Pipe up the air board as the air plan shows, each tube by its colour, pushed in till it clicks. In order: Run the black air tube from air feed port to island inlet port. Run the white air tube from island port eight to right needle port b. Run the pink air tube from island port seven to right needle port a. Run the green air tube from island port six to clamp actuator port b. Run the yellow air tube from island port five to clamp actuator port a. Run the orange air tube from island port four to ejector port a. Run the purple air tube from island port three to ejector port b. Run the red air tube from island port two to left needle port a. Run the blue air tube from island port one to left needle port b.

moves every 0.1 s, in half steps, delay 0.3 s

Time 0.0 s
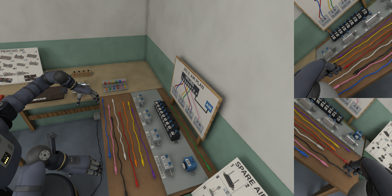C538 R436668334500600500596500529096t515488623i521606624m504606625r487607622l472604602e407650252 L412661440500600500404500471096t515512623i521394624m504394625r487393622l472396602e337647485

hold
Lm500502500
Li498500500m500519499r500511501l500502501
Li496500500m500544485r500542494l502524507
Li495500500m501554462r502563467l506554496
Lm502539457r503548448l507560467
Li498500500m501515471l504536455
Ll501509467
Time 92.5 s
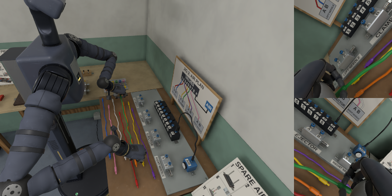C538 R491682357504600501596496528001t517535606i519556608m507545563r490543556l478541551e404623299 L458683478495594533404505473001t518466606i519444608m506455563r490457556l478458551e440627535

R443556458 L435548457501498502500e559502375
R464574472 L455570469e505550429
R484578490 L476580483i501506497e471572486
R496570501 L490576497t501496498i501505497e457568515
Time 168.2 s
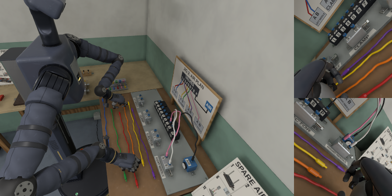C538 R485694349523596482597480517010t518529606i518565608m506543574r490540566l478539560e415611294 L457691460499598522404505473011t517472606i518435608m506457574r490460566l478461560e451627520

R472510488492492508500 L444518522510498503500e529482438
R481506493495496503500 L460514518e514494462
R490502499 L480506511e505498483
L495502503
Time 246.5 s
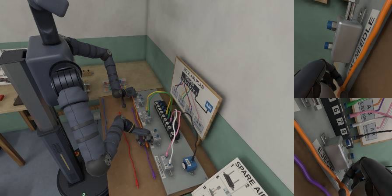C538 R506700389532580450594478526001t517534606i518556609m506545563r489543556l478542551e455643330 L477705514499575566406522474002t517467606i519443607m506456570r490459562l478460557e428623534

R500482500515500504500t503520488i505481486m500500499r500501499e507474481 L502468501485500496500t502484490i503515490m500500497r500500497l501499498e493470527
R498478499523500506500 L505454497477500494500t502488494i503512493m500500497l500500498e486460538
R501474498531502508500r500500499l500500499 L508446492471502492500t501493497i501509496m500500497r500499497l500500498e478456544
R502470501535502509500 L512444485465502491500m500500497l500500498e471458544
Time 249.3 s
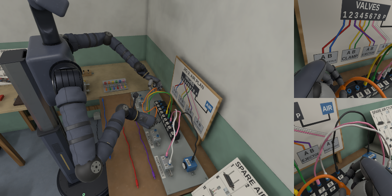C538 R518667410550567554577493437000t518535606i519555608m506545563r490543556l478542551e448640324 L525663471513570430401505487000t517465605i519444608m507455562r490457556l478458551e435592538

R499542502518510488500 L526550441479504502500e514592433
R498536501513504491500 L514552456483502502500e503586445
R498528499508502494500e472514513 L507546473489500501500e497566456
R500514500e478512511 L503528488t503484491i504516489l500500499e496538476
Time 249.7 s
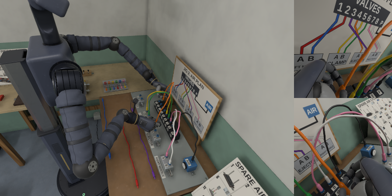C538 R521674412565551557567498426000t518535606i519555608m506545563r490543556l478542551e440650331 L537668458507553416400501493000t518465605i519444608m507455562r490457556l478458551e448598517

R498504499 Lt502488495i503512493r500499499
L499502502t502493497i502508495m500499499l500499499
Lt501492497
hold
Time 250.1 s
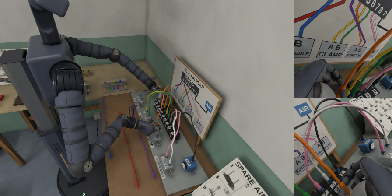C538 R521679412568544559565500424000t518535606i519555608m506545563r490543556l478542551e435653334 L539677451505546411400500495000t518465605i519444608m507455562r490457556l478458551e449612508

Li501509495m500501501l501501500
hold
hold
hold
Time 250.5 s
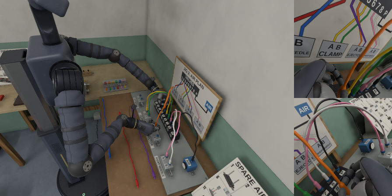C538 R521679412568544558565500424000t518535606i519555608m506545563r490543556l478542551e434653334 L539677451505546411400500494001t518465606i520444608m507454562r490457555l478457550e448612508

R500508500503500490500e479510509 L500506500505500495500
R501516498505500483500e457520520 L502512501509500490500
R499522498507500483500e454520523 L500516500509500490500
R498522499506500487500e465514522 L499518502506500491500e492522498
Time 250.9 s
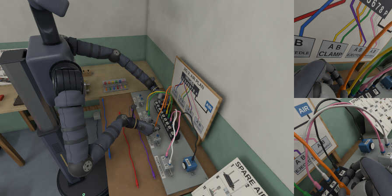C538 R521679412568544558565500424000t518535606i519555608m506545563r490543556l478542551e435653334 L539677451505546411400500494001t518466606i519444608m507455563r490457555l478458550e448612508

R498520499e474510518 L500516500e491524495
R500514500e481508516 L502514501e493518494
R500512500e484508514 L500512500e496514493
R498512499e484508514 L498512499502500501500e496512493
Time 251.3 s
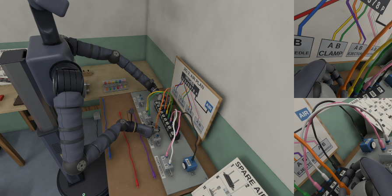C538 R521683412573534560565496424000t518535606i519555608m506545563r490543556l478542551e426656338 L539680451508551414400507494001t518466606i519444608m507455563r490457555l478458550e447616507

R498512499495500505500e486506513 L498514499e495512495
R498514499491500510500t502519489i505480485e489506509 L498516499t501489495i502511494l500500501
Lt501487494i503512492
R500510500 Lt501486493i503514491
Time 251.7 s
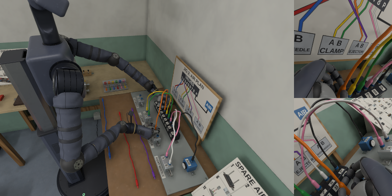C538 R521685412573533560565496424000t518535606i519555608m506545563r490543556l478542551e422658341 L539683451509551415400507494001t518466606i519444608m507455563r490457555l478458550e446619506

Lt501484491i503516489
Lt502482490i504517488
L498508501499500502500t502481489i504518487
hold
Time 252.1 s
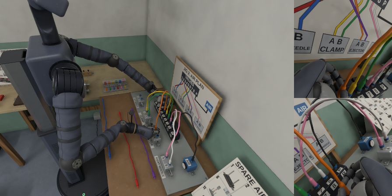C538 R521687412572537559565495424000t519535606i519555608m506545563r490543556l478542551e421659342 L539684451509552415400508494000t518465606i519444608m507455563r490456555l478458551e446620505

Lt502482490
R498510501496500501500 L500512500501500502500
R497514503493500502500 L500516500501500504500
R498516501493500502500 L498520501
